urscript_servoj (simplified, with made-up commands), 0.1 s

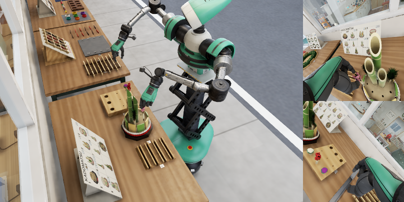R joints 34 108 -37 123 89 -42 18, 425 -379 272, 0 0 -100, 99 17 0, 26, tips 14 18 124, 15 76 125, 6 43 75, -10 40 66, -22 39 59. L joints 85 46 -81 110 49 -85 97, 545 132 266, 10 -20 -97, -87 -49 2, 15, tips 15 -26 124, 15 -66 125, 6 -45 62, -10 -43 56, -22 -41 51. Torso joints 297. Base. Camera 1095 1007 1241, -42 -61 -67, -82 57 0
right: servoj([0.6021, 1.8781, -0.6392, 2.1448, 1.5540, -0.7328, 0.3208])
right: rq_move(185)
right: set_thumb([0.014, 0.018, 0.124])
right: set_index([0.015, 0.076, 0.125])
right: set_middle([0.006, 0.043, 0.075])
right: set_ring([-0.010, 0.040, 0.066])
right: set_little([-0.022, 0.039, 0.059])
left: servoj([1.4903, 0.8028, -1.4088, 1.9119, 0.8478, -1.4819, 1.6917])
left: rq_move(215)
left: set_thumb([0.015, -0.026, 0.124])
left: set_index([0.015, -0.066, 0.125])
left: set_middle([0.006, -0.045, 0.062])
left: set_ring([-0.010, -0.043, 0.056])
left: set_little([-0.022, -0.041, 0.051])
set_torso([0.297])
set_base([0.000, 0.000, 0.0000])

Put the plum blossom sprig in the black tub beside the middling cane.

right: servoj([0.6018, 1.8773, -0.6388, 2.1442, 1.5537, -0.7333, 0.3206])
right: rq_move(184)
right: set_index([0.015, 0.075, 0.125])
right: set_middle([0.006, 0.044, 0.074])
right: set_little([-0.021, 0.039, 0.059])
left: servoj([1.4814, 0.7958, -1.4134, 1.9047, 0.8319, -1.4693, 1.7000])
left: rq_move(255)
left: set_thumb([0.016, -0.037, 0.121])
left: set_index([0.017, -0.055, 0.122])
left: set_middle([0.006, -0.044, 0.063])
left: set_ring([-0.010, -0.043, 0.055])
left: set_little([-0.021, -0.041, 0.051])
